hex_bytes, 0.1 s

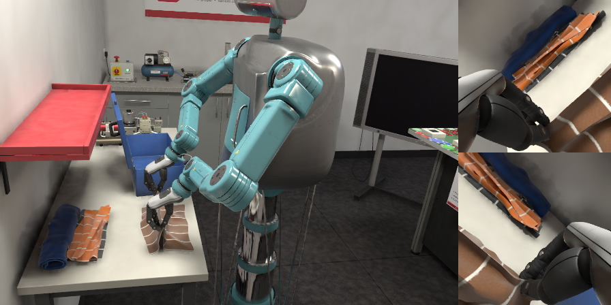R -227 684 1293, -3 100 -1, -98 -4 -18, 0, tips 12 36 125, 22 46 124, 4 50 126. L -174 684 1060, -4 100 -1, 98 4 19, 0, tips 15 -37 125, 23 -50 126, 4 -48 123. Base. Camera 768, 2 37 93, 100 -6 0

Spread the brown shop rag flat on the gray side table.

7FE7947F77E27FA802FFF8008008008008008008008008007FF8737F681C7FE800FFF800800800800800800800800800800800800
